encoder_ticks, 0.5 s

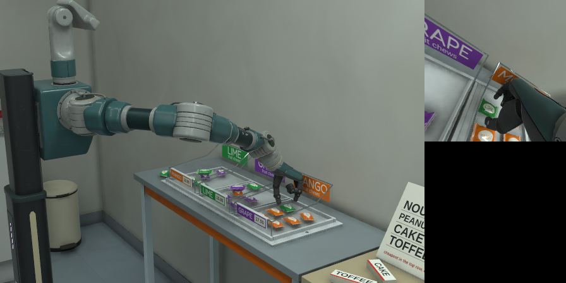R joints 96 60 -119 83 66 -38 51, 635 -373 44, 0 0 -100, 98 -18 0, 28, tips 15 17 125, 15 76 125, 6 44 74, -10 40 66, -22 39 60. Torso joints 662. Base. Camera -481 -1747 713, 50 82 -26, 85 -52 -1
3143,2734,693,2995,2794,1611,2626,28,15,17,125,15,76,125,6,44,74,-10,40,66,-22,39,60,662,0,0,2048

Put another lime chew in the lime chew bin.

3104,2722,694,2964,2803,1665,2583,20,15,23,125,15,71,125,6,44,75,-10,40,66,-22,39,60,662,0,0,2048
